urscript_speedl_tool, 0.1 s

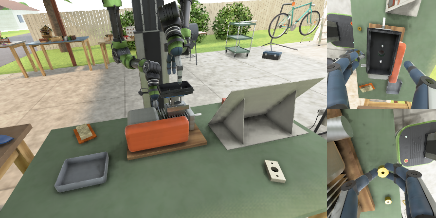R -72 482 791, -1 100 2, -12 -2 99, 13, tips 0 -15 144, 12 15 146, -12 16 146. L 37 235 660, 0 100 0, 22 0 -98, 103, tips 0 61 146, 12 -60 147, -12 -60 147. Base. Camera 532, -3 52 86, 100 6 0

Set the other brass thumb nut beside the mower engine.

speedl(in_tool([-0.001, 0.000, 0.011, 0.00, 0.00, 0.00]), a=5) # right
rq_move(255) # right
set_thumb([0.000, 0.000, 0.000]) # right
set_index([0.000, 0.000, 0.000]) # right
set_middle([0.000, 0.000, 0.000]) # right
speedl(in_tool([0.003, 0.000, 0.011, 0.00, 0.00, 0.00]), a=5) # left
rq_move(45) # left
set_thumb([0.000, 0.000, 0.000]) # left
set_index([0.000, 0.000, 0.000]) # left
set_middle([0.000, 0.000, 0.000]) # left
set_base([0.000, 0.000, 0.00])
